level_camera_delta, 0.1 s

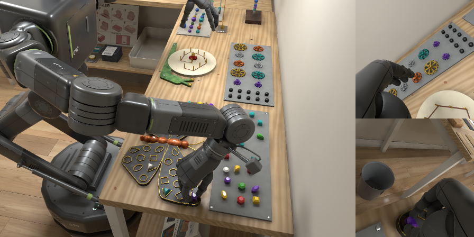R 42 661 407, 0 100 0, -89 0 -46, 2, tips 15 35 124, 16 60 125, 6 44 66, -10 41 59, -22 40 54. L 74 506 1013, 0 100 0, -98 0 20, 96, tips 15 12 123, 21 -106 124, 4 -106 125, -13 -107 122, -28 -104 102. Base. Camera 1467, 0 69 72, 100 0 0

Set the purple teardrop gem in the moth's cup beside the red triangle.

R500501500500500500501t500499500i500501500m500500501r500500500l501500501 L500500500 B500500500
